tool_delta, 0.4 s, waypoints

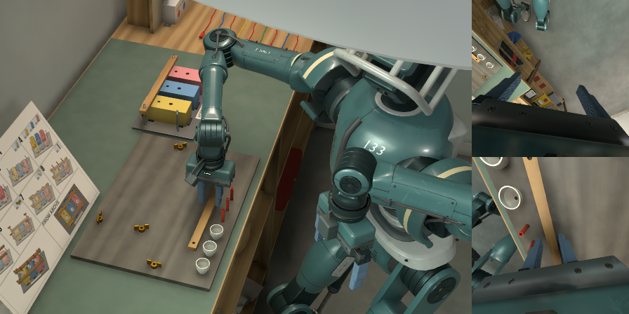R -18 1285 1290, 0 100 0, -96 0 27, 32. L 216 991 855, 0 100 0, 42 0 -91, 110. Base. Camera 1336, 2 66 75, 100 -4 0

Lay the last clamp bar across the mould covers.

R500500521500499499500 L500500500 B500500500
